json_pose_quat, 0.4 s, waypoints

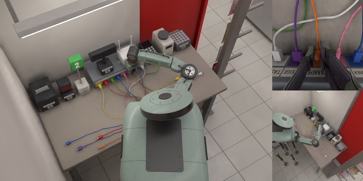R 666 181 46, 10 6 -99, -51 86 0, 11. Base. Camera -577 99 1771, 54 2 -84, 3 -100 -1
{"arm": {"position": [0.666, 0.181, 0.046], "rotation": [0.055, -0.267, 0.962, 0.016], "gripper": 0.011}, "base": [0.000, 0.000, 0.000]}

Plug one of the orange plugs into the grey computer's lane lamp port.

{"arm": {"position": [0.681, 0.189, 0.047], "rotation": [0.059, -0.266, 0.962, 0.017], "gripper": 0.000}}
